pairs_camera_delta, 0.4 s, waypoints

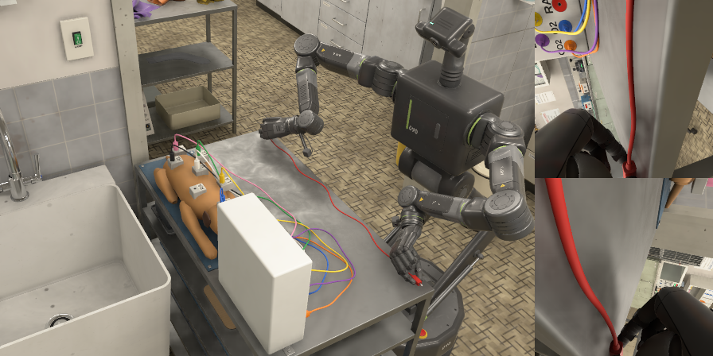R -3 -164 2093, -27 -5 96, -95 18 -26, 0, tips 14 36 124, 16 58 126, 7 43 69, -10 40 61, -21 40 55. L 401 271 1542, 41 88 -24, 86 -29 41, 0, tips 15 -36 124, 16 -59 125, 6 -45 70, -10 -40 62, -21 -40 56. Base. Camera 1141, 4 -80 -60

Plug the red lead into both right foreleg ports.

R: position x=+0 y=-17 z=-15 rotation rx=-0.7 ry=-0.1 rz=+0.1 grip=+1 thumb thumb_x=+5 thumb_y=+31 thumb_z=-15 index index_x=+7 index_y=-32 index_z=-17 middle middle_x=+0 middle_y=+0 middle_z=-4 ring ring_x=+0 ring_y=+1 ring_z=-4 little little_x=+0 little_y=+1 little_z=-3 | L: position x=+0 y=-14 z=-10 rotation rx=-0.3 ry=+1.3 rz=+0.0 grip=+1 thumb thumb_x=+4 thumb_y=-31 thumb_z=-16 index index_x=+6 index_y=+29 index_z=-15 middle middle_x=+0 middle_y=+0 middle_z=-5 ring ring_x=+0 ring_y=-1 ring_z=-5 little little_x=+0 little_y=-1 little_z=-3 | base forward=+0 left=+0 turn_left=+0.0
